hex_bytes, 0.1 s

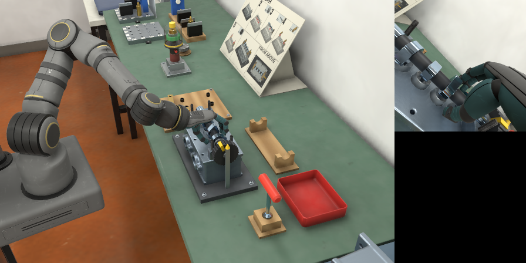R 18 670 905, 37 92 11, 88 -39 27, 37, tips 13 15 105, 20 64 105, 6 64 105. Base. Camera 784, -2 59 81, 100 4 0

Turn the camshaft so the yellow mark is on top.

8008008007ED80C7FC8A7800800800800800800800800800800800800
